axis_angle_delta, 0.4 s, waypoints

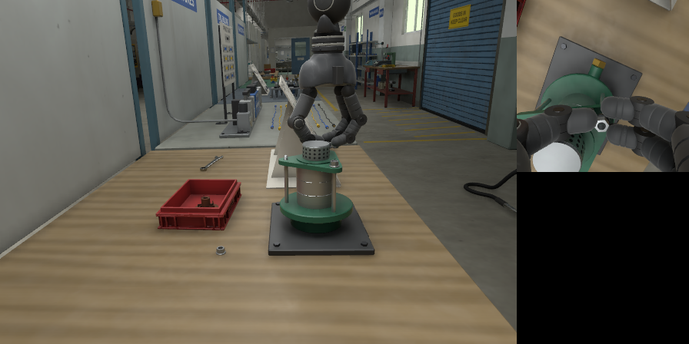R 126 -795 154, 1 -1 -100, -62 78 -1, 6, tips 0 -17 159, 15 7 158, -15 15 161. Base. Camera 857 -640 329, -88 -37 -29, -37 93 -4

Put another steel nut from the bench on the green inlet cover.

position: 0.0 0.1 -0.6; gripper: 0.0; thumb: 0.0 0.4 -0.3; index: 0.0 0.0 0.0; middle: 0.0 -0.8 -0.4
base: 0.0 0.0 0.0
